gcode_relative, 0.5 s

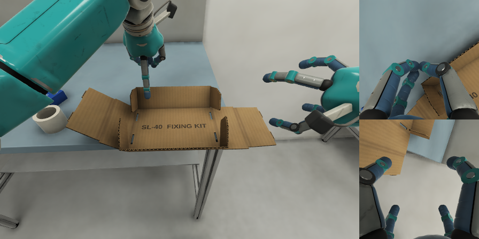R 409 -210 134, 79 30 -53, 61 -44 66, 105, tips 0 -59 123, 60 0 123, 0 59 123, -60 0 123. L 571 79 111, 47 1 -88, 2 -100 0, 4, tips 0 9 123, 9 0 124, 0 -9 123, -99 0 106. Base. Head 0 46. Camera 157 0 325, 70 0 -72, 0 -100 0

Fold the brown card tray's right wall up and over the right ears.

T1 G91 G1 X-22.4 Y-7.4 Z-73.7 A-15.5 B-4.3 C10.3 S105.3
T2 G91 G1 X-0.4 Y-3.5 Z-58.4 A-0.2 B0.6 C0.7 S3.8
